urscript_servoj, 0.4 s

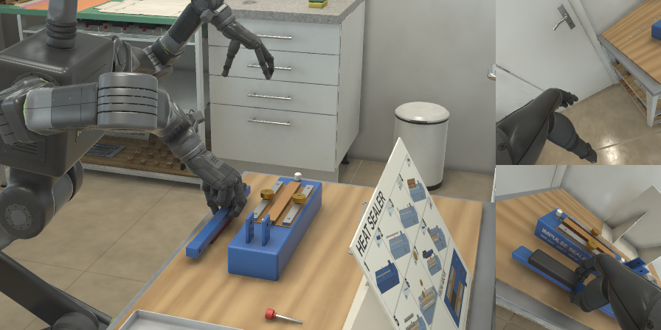R joints 120 32 -120 133 52 -78 120, 430 -102 48, 1 4 -100, 99 -16 1, 21, tips 15 29 124, 24 64 125, 6 65 125, -10 42 56, -22 42 51. L joints 16 68 35 125 76 -102 21, 386 428 194, 0 0 -100, -100 0 0, 96, tips 15 12 123, 21 -106 124, 4 -106 125, -13 -107 122, -28 -104 102. Torso joints 173. Base. Camera 736 -1506 753, -16 91 -39, 98 17 -1
servoj([2.0954, 0.5606, -2.0939, 2.3255, 0.9131, -1.3552, 2.0866]) # right
rq_move(200) # right
set_thumb([0.015, 0.029, 0.124]) # right
set_index([0.024, 0.064, 0.125]) # right
set_middle([0.006, 0.065, 0.125]) # right
set_ring([-0.010, 0.042, 0.056]) # right
set_little([-0.022, 0.042, 0.051]) # right
servoj([0.2711, 1.1954, 0.6129, 2.1774, 1.3233, -1.7726, 0.3738]) # left
rq_move(0) # left
set_thumb([0.015, 0.012, 0.123]) # left
set_index([0.021, -0.106, 0.124]) # left
set_middle([0.004, -0.106, 0.125]) # left
set_ring([-0.013, -0.107, 0.122]) # left
set_little([-0.028, -0.104, 0.102]) # left
set_torso([0.173])
set_base([0.000, 0.000, 0.0000])

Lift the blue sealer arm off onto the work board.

servoj([2.0940, 0.5601, -2.0937, 2.3259, 0.9136, -1.3547, 2.0870]) # right
rq_move(162) # right
set_thumb([0.015, 0.020, 0.124]) # right
set_index([0.024, 0.073, 0.126]) # right
set_middle([0.006, 0.073, 0.125]) # right
set_ring([-0.010, 0.040, 0.058]) # right
set_little([-0.022, 0.041, 0.053]) # right
servoj([0.2726, 1.1972, 0.6131, 2.1771, 1.3247, -1.7728, 0.3748]) # left
